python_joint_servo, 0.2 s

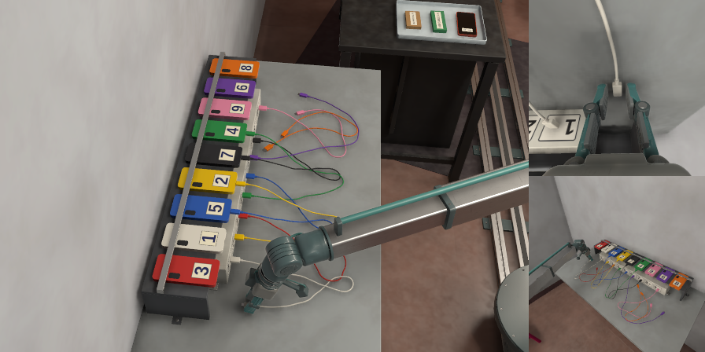R joints -24 86 266 266 -8 -68 26, 1030 409 20, 34 0 -94, -1 100 0, 25. Torso joints 613. Base. Camera 903 1226 1434, 8 -66 -75, -99 -11 0
arm.servo_j([-0.424, 1.501, 0.266, 0.266, -0.148, -1.184, 0.447])
arm.gripper.move(0.025)
torso.move(0.613)
base.move(0.000, 0.000, 0.000)

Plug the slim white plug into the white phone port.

arm.gripper.move(0.000)
